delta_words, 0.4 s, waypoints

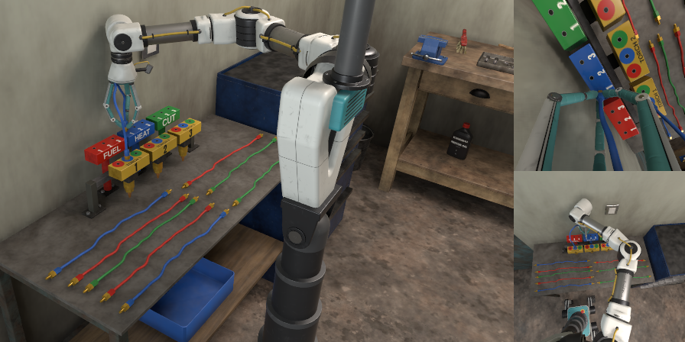R -349 734 1397, -1 100 0, 1 0 -100, 8, tips 0 -9 198, 10 6 198, -9 6 198. Base. Camera 929, 4 53 85, 100 -8 0

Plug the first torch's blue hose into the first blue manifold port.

R right 2 down 9 away 2 tipaway 0 open 41t500533484i459476475m540476475 B500500500
